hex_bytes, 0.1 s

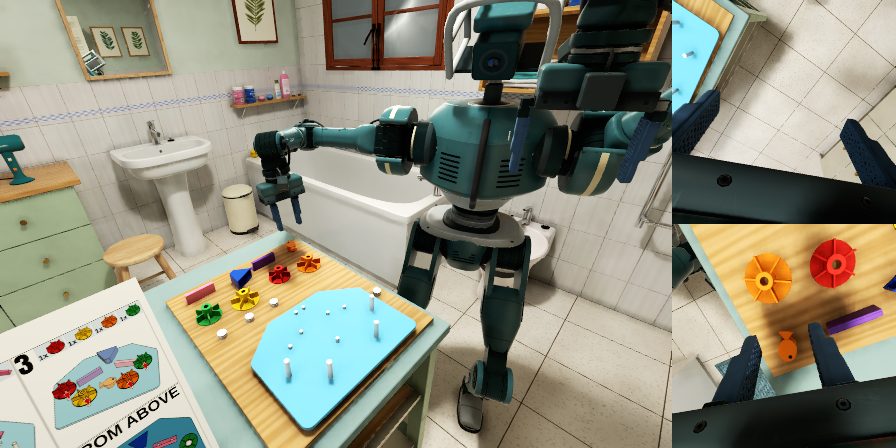R -144 394 740, 12 99 -7, -84 6 -53, 44. L 295 144 395, 0 100 0, 90 0 -43, 110. Base. Camera 527, -2 48 88, 100 5 0

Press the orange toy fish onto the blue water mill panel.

79A7E881E7E97D283C9A2800800800800800800000800800800
